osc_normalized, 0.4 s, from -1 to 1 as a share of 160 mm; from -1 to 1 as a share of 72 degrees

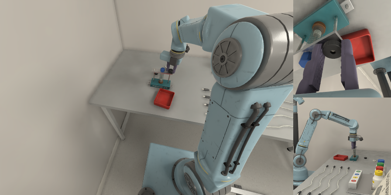R 497 155 124, 0 -1 -100, -33 -94 0, 24. Camera 13 200 489, 60 12 -79, 20 -98 0

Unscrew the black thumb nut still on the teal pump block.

[0.000, 0.000, 0.000, 0.002, -0.004, 0.003, -0.08]
